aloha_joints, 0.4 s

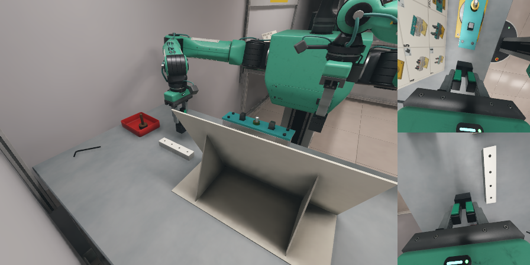R joints 104 69 -102 117 95 -89 -42, 495 -361 98, -1 -1 -100, 100 -1 -1, 44. L joints 108 36 -81 119 113 -100 -3, 434 104 246, 0 0 -100, -100 0 0, 44. Torso joints 569. Base. Camera 992 121 474, -66 -51 -55, -60 80 -2
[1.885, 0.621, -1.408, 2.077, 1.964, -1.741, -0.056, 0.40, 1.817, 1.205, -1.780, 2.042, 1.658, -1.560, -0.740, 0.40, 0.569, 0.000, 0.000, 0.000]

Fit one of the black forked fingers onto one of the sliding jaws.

[1.885, 0.621, -1.408, 2.078, 1.963, -1.741, -0.056, 0.31, 1.911, 1.097, -1.715, 2.091, 1.785, -1.642, -0.577, 0.31, 0.570, 0.000, 0.000, 0.000]
